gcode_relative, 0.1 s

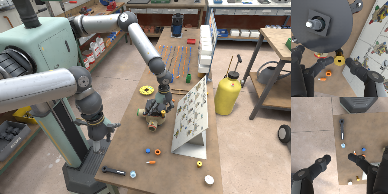R 453 -300 291, 1 1 -100, -1 100 1, 36, tips 0 -28 145, 23 99 133, 0 26 147, -23 101 131. L 635 56 159, 0 -1 -100, 97 24 0, 24, tips 0 22 144, 23 -81 144, 0 -20 146, -23 -85 142. Base. Camera 722 -619 857, -21 73 -65, 97 23 -5

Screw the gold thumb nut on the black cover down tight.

T1 G91 G1 X0.0 Y0.0 Z0.0 A0.0 B0.0 C0.0 S36.1
T2 G91 G1 X0.0 Y0.0 Z0.0 A0.0 B0.0 C0.0 S30.5
